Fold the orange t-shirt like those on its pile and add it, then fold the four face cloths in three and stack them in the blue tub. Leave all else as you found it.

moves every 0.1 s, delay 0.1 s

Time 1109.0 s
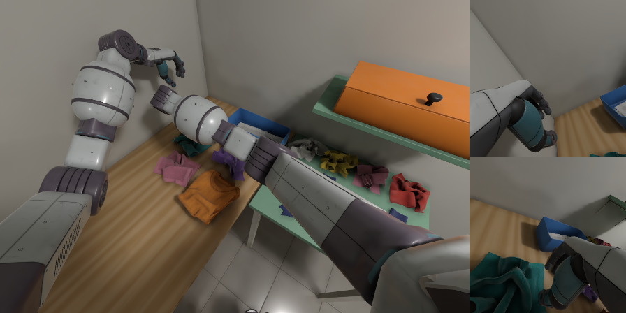C551 R463654412499600498595501532048t521524654i530593655m506593655e524599329 L436603443518595524457530415038t521471653i530413654m506413654e402603307 E493551

R515507513502510499500e499485507 L501500500
R513506512502509499500e498486507
R508504507e499492504
Re500498501
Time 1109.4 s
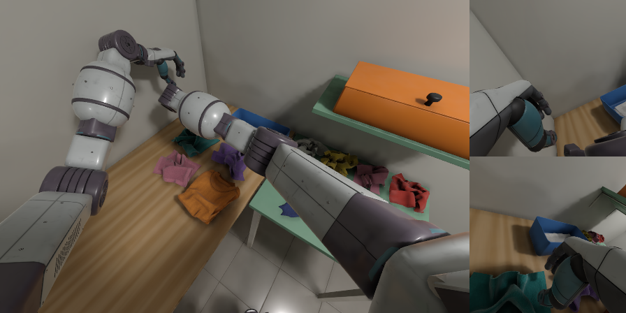C551 R468657417500600500598500520048t521524654i530593655m506593655e523594332 L437603443518595524457530415038t521471653i530413654m506413654e402603307 E493551

R500499500500500500500
hold
hold
hold
R500500501
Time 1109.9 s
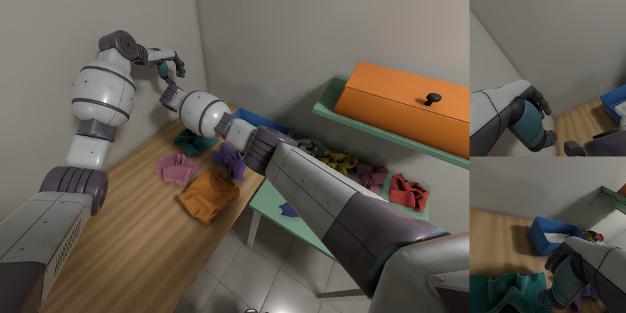C551 R468657417500600500598500520048t521524654i530593655m506593655e523594332 L437603443518595524457530415038t521471653i530413654m506413654e402603307 E493551

R499499501
hold
hold
hold
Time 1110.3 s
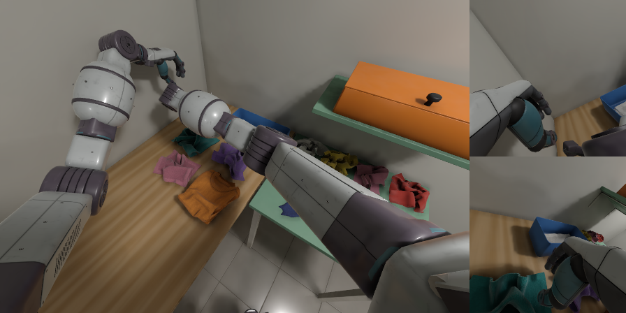C551 R468656417500600500598500520048t521524654i530593655m506593655e523594332 L437603443518595524457530415038t521471653i530413654m506413654e402603307 E493551

R500505500i500499500
R499509499t500499500i500501500m500501500e500499501
R498514499e499496502
R497515499e498495502
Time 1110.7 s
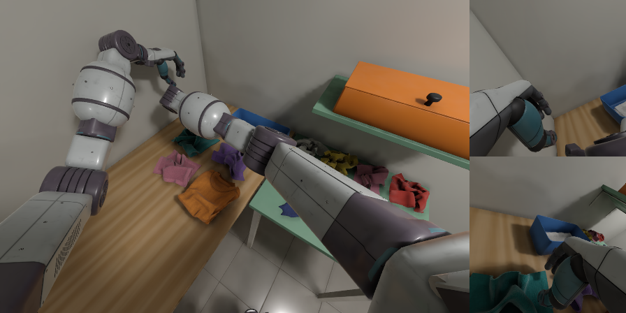C551 R468660417500600500598500520050t521523654i530593655m506593655e522593332 L437603443518595524457530415038t521471653i530413654m506413654e402603307 E493551

R497517499e496495501
R497518499e495496500
R498514500e495496500
R498510499e496498499
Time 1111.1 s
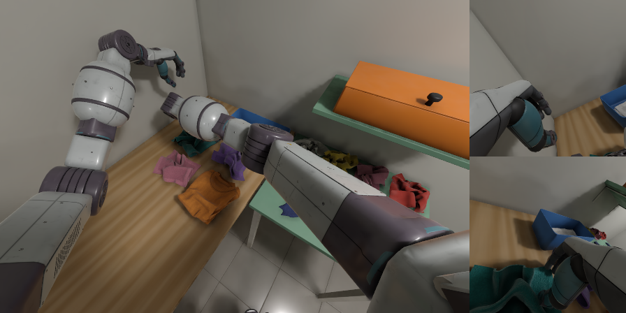C551 R467667417500600500598500520050t521523654i530594655m506594655e520591333 L437603443518595524457530415038t521471653i530413654m506413654e402603307 E493551

Re499499499
R500503499
Rt501499500
R500503500t501499499
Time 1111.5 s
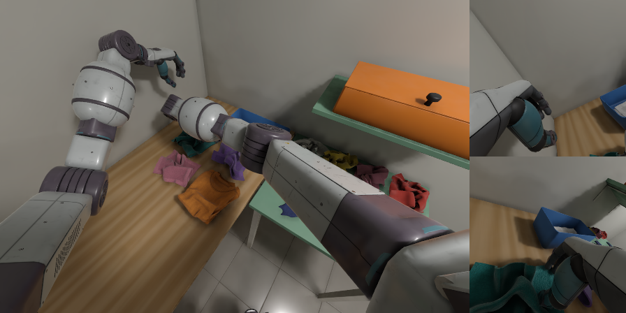C551 R466668417500600500598500520050t521523653i530594655m506594655e519591333 L437603443518595524457530415038t521471653i530413654m506413654e402603307 E493551

Rt500503500i500497500m500498500
Rt500505500i500494500m500495500
R500503500e501498501
Rt500505500i500494500m500495500e501497502
Rt500505500i500494500m500495500
Rt500505500i500494500m500495500
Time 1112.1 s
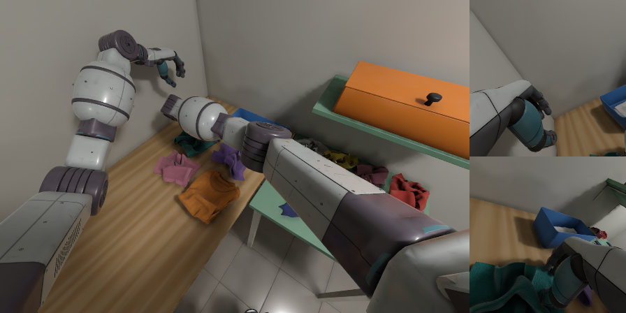C551 R466668417500600500598500520040t521527654i530588655m506588654e520590333 L437603443518595524457530415038t521471653i530413654m506413654e402603307 E493551

Rt500506500i500494500m500495500
Rt500506500i500493500m500495500
Rt500506499i500493499m500495500
Rt500506499i500493499m500495500
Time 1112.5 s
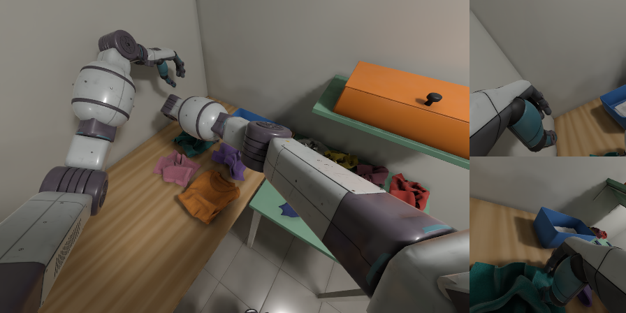C551 R466667417500600500598500520028t521532654i530581655m506581654e520590333 L437603443518595524457530415038t521471653i530413654m506413654e402603307 E493551

Rt501506500i500494500m500495500
R500503500m500495500
Rt501504500i500495500m500496500
Rt500506499i500493499m500495500
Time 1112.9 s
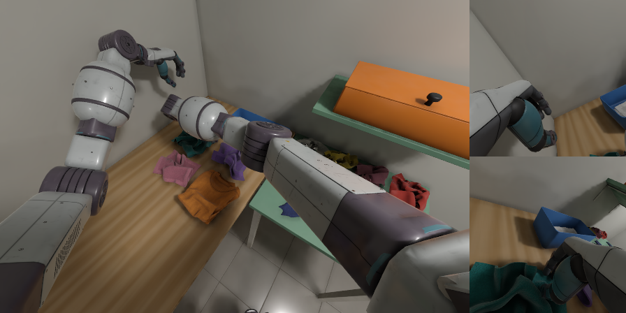C551 R466668417500600500598500520017t521537654i530575655m506575654e520590333 L437603443518595524457530415038t521471653i530413654m506413654e402603307 E493551

Rt500506499m500495500
Rt500506500i500494500m500495500
Ri500495500m500495500
Rt501505500i500495500m500495500
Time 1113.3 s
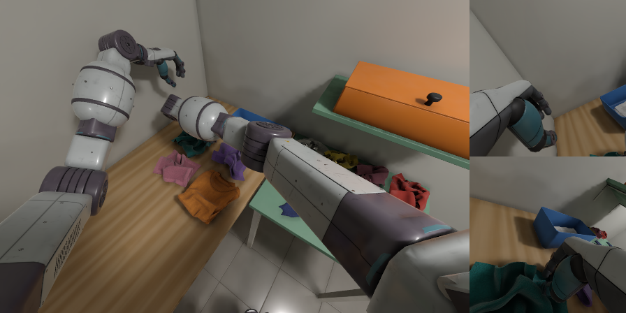C551 R466668417500600500598500520006t521542653i530569655m506569654e520590333 L437603443518595524457530415038t521471653i530413654m506413654e402603307 E493551

Rt501506499i500493499m500495500
Rt500507499m500495500
Rt500504500i500494499m500495500
Rt501508498i500494498m500498499
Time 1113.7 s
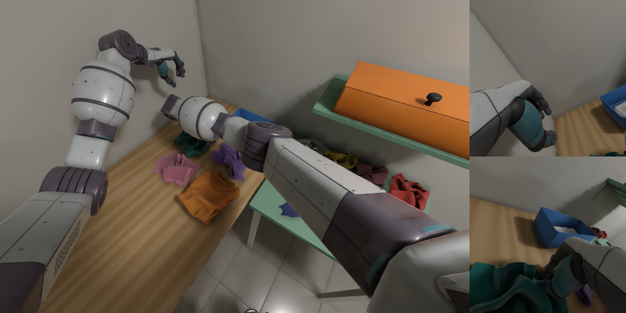C551 R466667417500600500598500520000t521544654i530565655m506565655e520590333 L436603443518595524457530415038t521471653i530413654m506413654e402603307 E493551

Rt502523492i499485494m500493496
Rt504535485i498477489m501488493
Rt505538483i498475488m501487493
hold
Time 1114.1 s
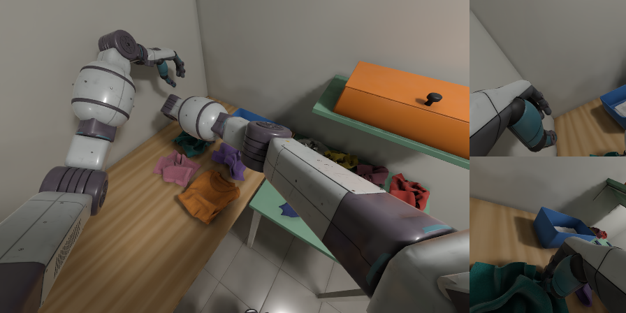C551 R466667417500600500598500520000t521550652i531559653m506564654e520590333 L437603443518595524457530415038t521471653i530413654m506413654e402603307 E493551

Rt505532485
R501504500m502488494e500498501
Re500498501
hold
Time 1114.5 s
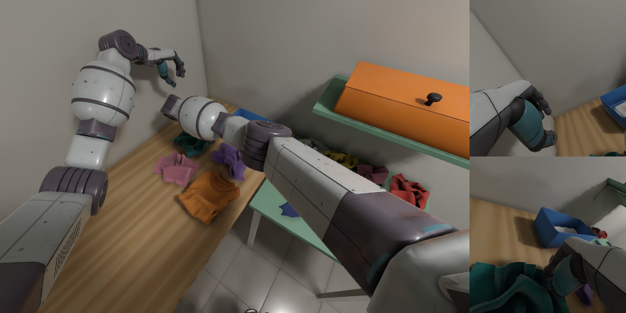C551 R466668417500600500598500520000t520550652i531559654m506563654e520589334 L437603443518595524457530415038t521471653i530413654m506413654e402603307 E493551

hold
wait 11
R501502500t505527488i498484492m500493495
R501500500500500499500t503505497i499506501m499509500e499496501
R500497500t501478502i500528503m499525501e499493502
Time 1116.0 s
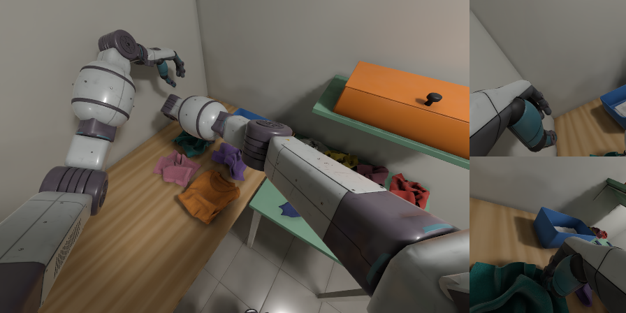C551 R466667417500600500598500520000t520550652i530560654m506563654e520588334 L437603443518595524457530415038t521471653i530413654m506413654e402603307 E493551

R500494500500500498500t503474501i501532501m500531501e499492503
R500494499t501467502i500526500m501523500e499493503
R499495499500500499500t500483500i500515498m501513499e499493503
R500496501
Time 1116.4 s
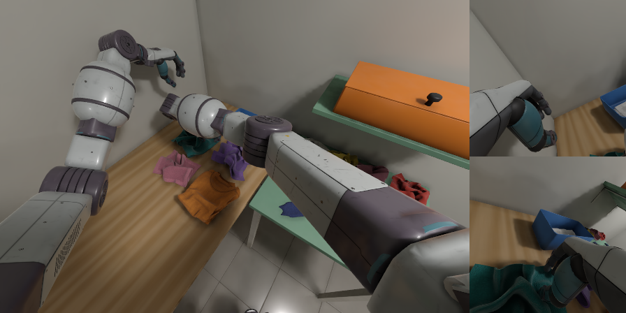C551 R466665416502600501598498520050t522522654i530592655m506594655e520585335 L437603443518595524457530415038t521471653i530413654m506413654e402603307 E493551

Rt500499500m500502500
hold
hold
hold
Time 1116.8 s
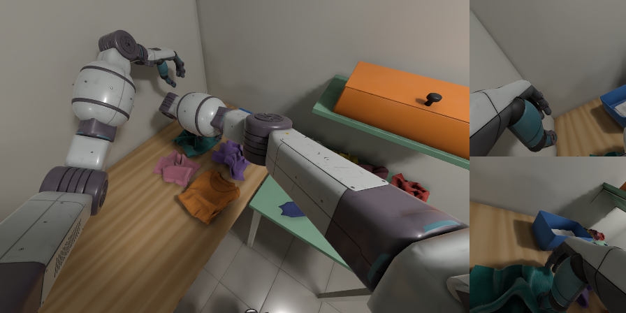C551 R466665417503600501598497520057t521519653i530597654m506597654e520585335 L437603443518595524457530415038t521471653i530413654m506413654e402603307 E493551

hold
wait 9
R500501499
hold
hold
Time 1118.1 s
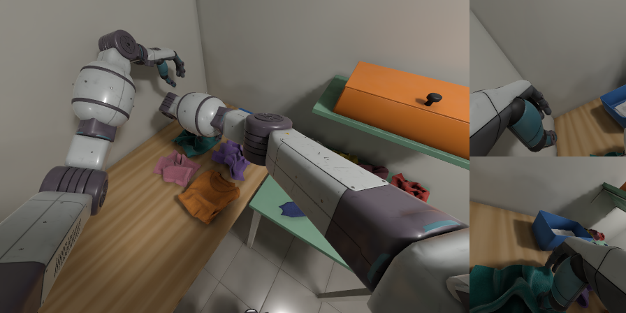C551 R466665416503600501598497520057t521519653i530597654m506597654e520585336 L437603443518595524457530415038t521471653i530413654m506413654e402603307 E493551

hold
R500504500
R499507500
R498509499
R498508499
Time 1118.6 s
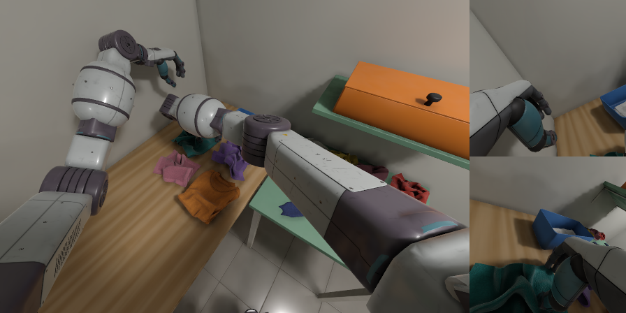C551 R466667416502600500598498520057t521519653i530597654m506597654e518586335 L437603443518595524457530415038t521471653i530413654m506413654e402603307 E493551

R500506500
hold
hold
Rm499500500
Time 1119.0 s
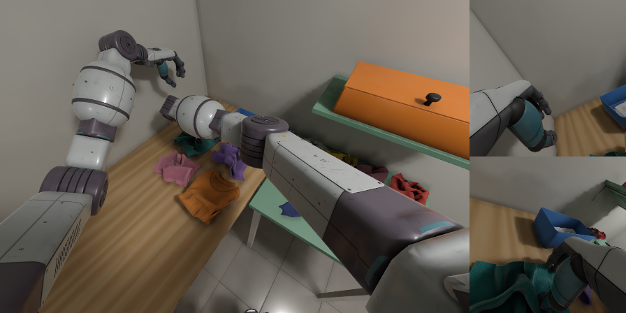C551 R466668417502600501598498520057t521519653i530597654m506597654e518586335 L436603443518595524457530415038t521471653i530413654m506413654e402603307 E493551

Rt500502500i500499500m499498500
R499503500t500505500i500496500m500495500
R498503499
R497503499t500505500i500496500m500495500
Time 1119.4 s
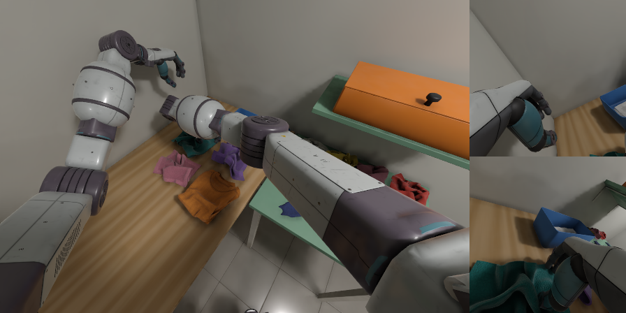C551 R465668416502600500598498520051t521522653i530594654m506593654e518586334 L437603443518595524457530415038t521471653i530413654m506413654e402603307 E493551

R497503499t500504500i500496500m500495500
R497503500t500504500i500496500m500495500
R498503500t500504500i500496500m500495500
R497503499t500504500i500496500m500495500
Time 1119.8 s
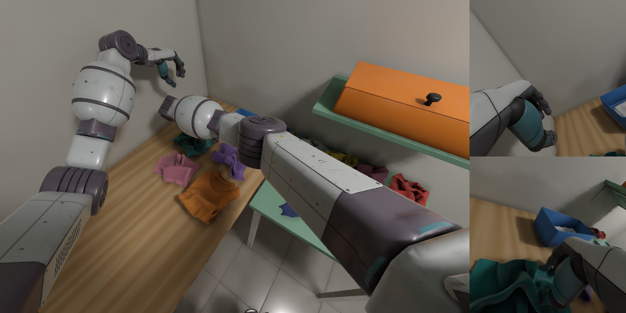C551 R464668416502600500598498520042t521526653i530589654m506588654e516586334 L437603443518595524457530415038t521471653i530413654m506413654e402603307 E493551

R497503499t500504500i500496500m500495500
R497503499t500504500i500497500m500495500
R498503500t500504500i500496500m500495500
R497503500t500504500m500495500
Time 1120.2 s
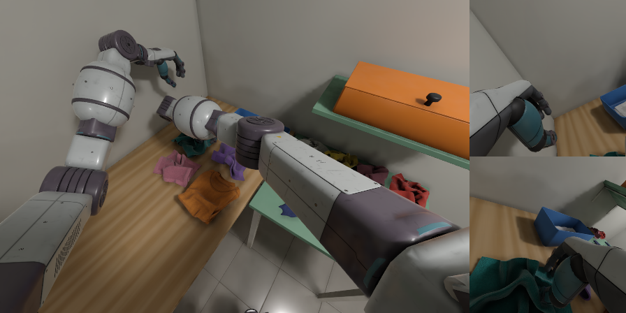C551 R463668416502600501598498520032t522531653i530585654m506582654e514586333 L437603443518595524457530415038t521471653i530413654m506413654e402603307 E493551

R497503499t500504500i500497500m500495500
R497503499t500504500i500497500m500495500
R497503499t500504500i500497500m500495500
R497503500t500504500i500497500m500495500
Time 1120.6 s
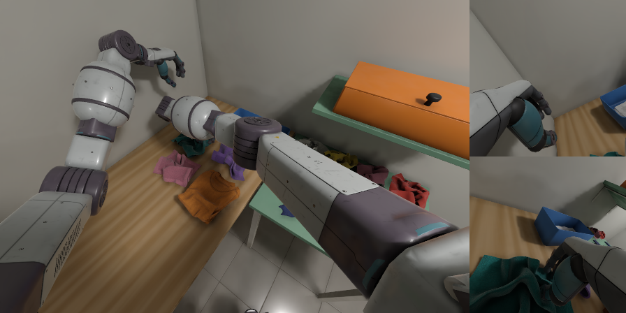C551 R461668416502600501598498520022t522536653i530581654m506576654e513586333 L436603443518595524457530415038t521471653i530413654m506413654e402603307 E493551

R497503500t500504500i500497500m500495500
R497503499t500504500i500497500m500495500
R497503499t500504500i500497500m500495500
Rt500503500i500497500m500495500
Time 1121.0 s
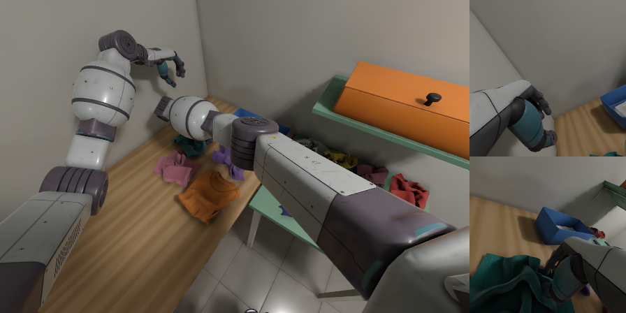C551 R460668415502600501598498520012t522541653i530577654m506570655e511585332 L436603443518595524457530415038t521471653i530413654m506413654e402603307 E493551

Rt500503500i500497500m500495500
Rt500503501i500497501m500495500
Rt500504501i500497501m500495500
Rt500505500i500496500m500494500
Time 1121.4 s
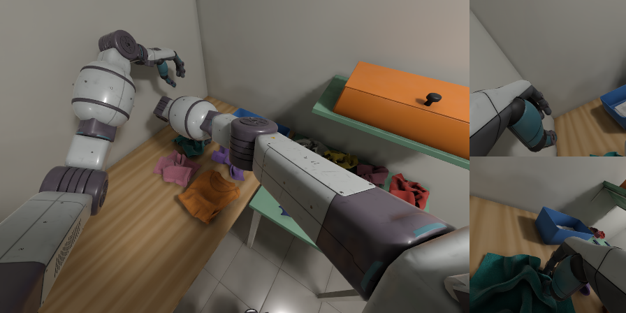C551 R460668415502600501598498520005t522543654i530573655m506565655e511585332 L436603443518595524457530415038t521471653i530413654m506413654e402603307 E493551

Rt500507499i500494499
Rt500503499i500494500m500498499
hold
Ri500493500
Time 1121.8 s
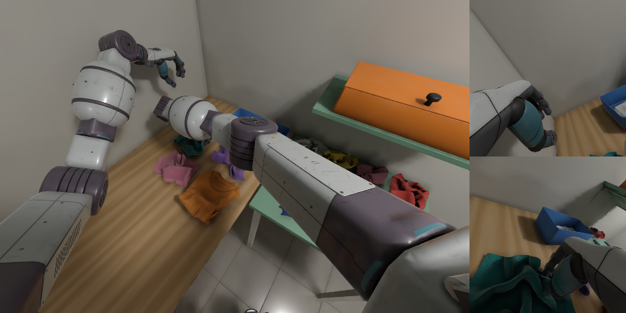C551 R460668416502600501598497520003t521543654i530569656m506564655e511585332 L436603443518595524457530415038t521471653i530413654m506413654e402603307 E493551

R501499499500497500500t500504499i500492499
R502494499500493499500t500509497i500493497m500497498
R503489499500490498500t502523492i499485493m501492496
R503484498501488498500t503536486i499479490m501487494
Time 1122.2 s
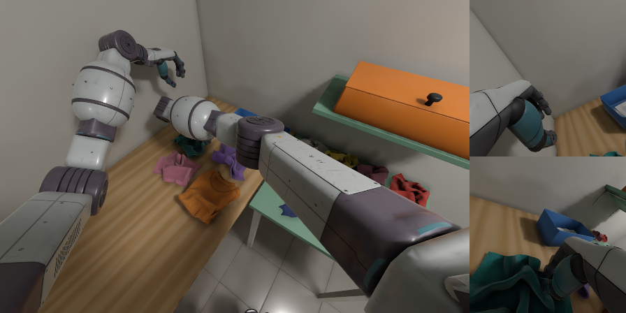C551 R461665415504600501596496529001t522544654i530566655m505564655e517585334 L437603443518595524457530415038t521471653i530413654m506413654e402603307 E493551

R505486497501485498500t504539483i498475488m501486493e533495512
R506489496501482498500e535494512
R506491497501481497500e534494510
R505492498501481498500
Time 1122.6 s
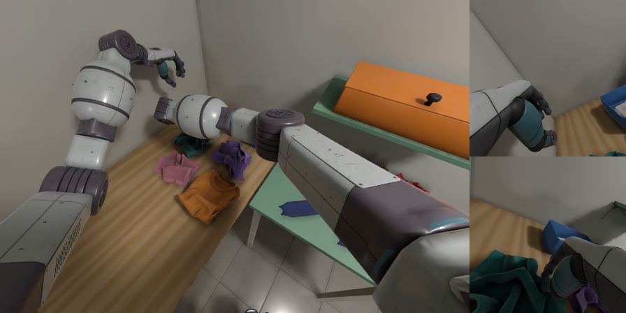C551 R463659414507600505586491551000t523546653i532566655m503562655e532583339 L436603443518595524457530415038t521471653i530413654m506413654e402603307 E493551

R505496498500483498500
R505497499500486498500
R503498499501489499500
R503500498501491500500
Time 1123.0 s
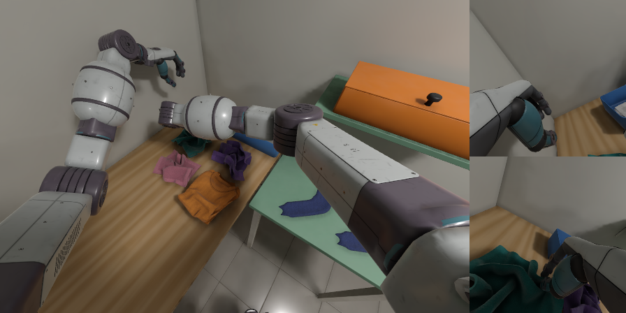C551 R465658413509599508572488568000t523546653i532566655m503561654e541582341 L436603443518595524457530415038t521471653i530413654m506413654e402603307 E493551

R502501499500495500500
hold
hold
hold
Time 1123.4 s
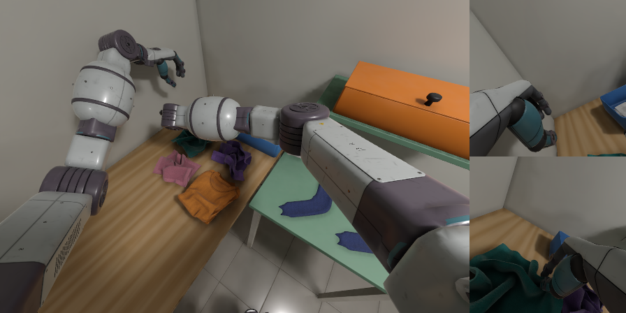C551 R465658413508599509569488571000t523546653i532566655m503561654e544582342 L437603443518595524457530415038t521471653i530413654m506413654e402603307 E493551

hold
R500500500e501510496
Re501524491
Re500532486
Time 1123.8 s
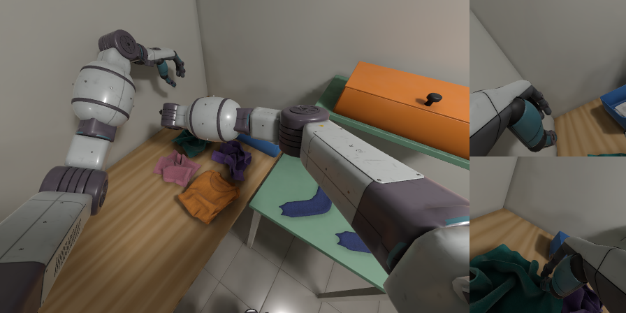C551 R465658413508599508569488571000t523546653i532566655m503561654e544586340 L437603443518595524457530415038t521471653i530413654m506413654e402603307 E493551

Re499534484
Re497532483
Re494532482
Re492531481
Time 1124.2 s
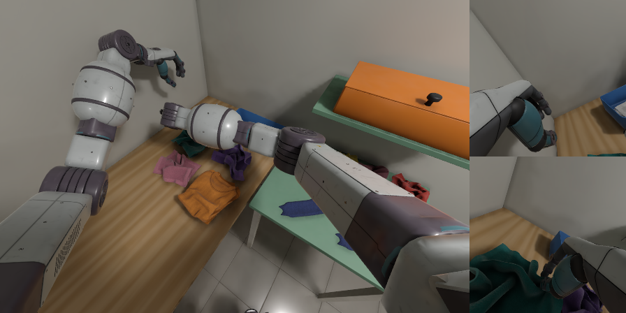C551 R465658413508599508569489571000t523546653i532566655m503561654e543600333 L437603443518595524457530415038t521471653i530413654m506413654e402603307 E493551

Re490530480
Re489529479
Re487527479
Re485525478
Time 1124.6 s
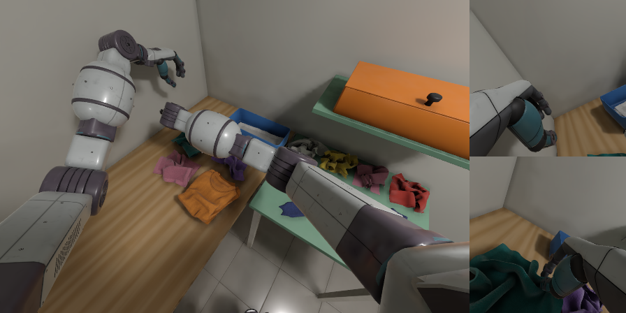C551 R465658413508599508569489571000t523546653i532566655m503561654e538611325 L437603443518595524457530415038t521471653i530413654m506413654e402603307 E493551

R499501499e483524477
Re485518481
hold
hold
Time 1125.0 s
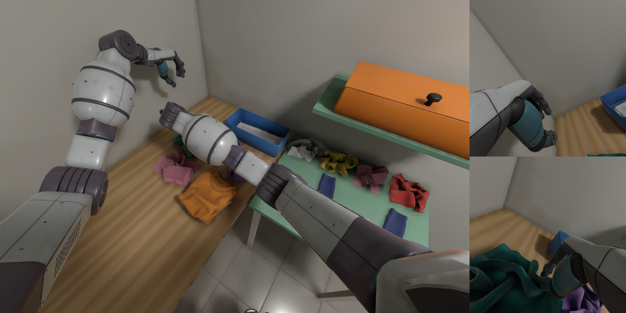C551 R465658413508599508569489571000t523546653i532566655m503561654e533618318 L437603443518595524457530415038t521471653i530413654m506413654e402603307 E493551

hold
R501500500500499500500 L500502500t500498500i500499500
R502499500500497500500 L500506501499500501500i500503500m500503500
R503498499500494500500 L501512501t500495499i500501500m500501500
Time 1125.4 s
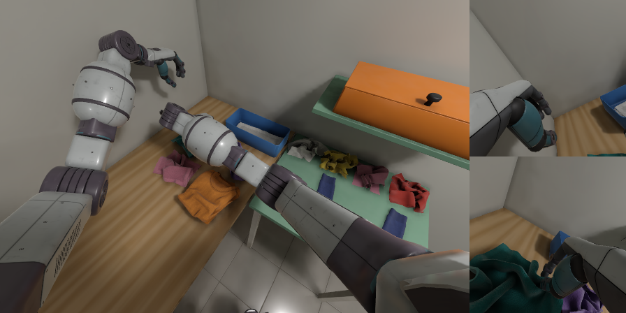C551 R466658413508599508568488572000t524546653i532566655m503561654e534619318 L436604443518596524456529415036t521469653i530413654m506413654e402603307 E493551

R505497498500491500500 L502518501498501502500t501490498i500505499m500502499
R507497498499489500500 L503523501497501502500t499500500i500501500m500501500
R508497498499487501500 L504527502497501502500t500499500i500501500
R509496498499485501500 L505533501496502503500t500494499i500504500m500503500
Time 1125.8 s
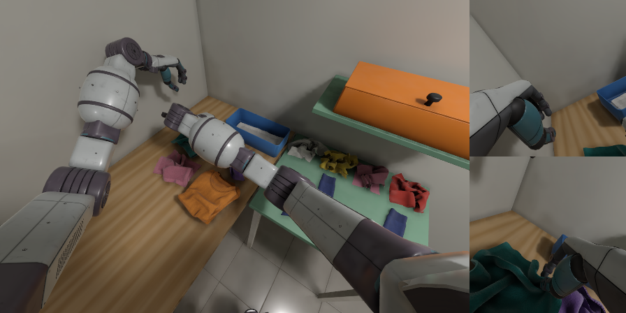C551 R468656413507599509556489582000t524546653i532566655m503561654e542621318 L437613444515597520455525414030t521465653i530416654m506415654e404604307 E493551

R510496498499482501500 L506539500496502504500t500503501i500500501m500500501
R510495499499481501500 L506541500496502504500
R511496498500484502500t502536484 L506545498495501504500m500499500
R510496497500486503500 L508545498494500505500t500503500i500499500
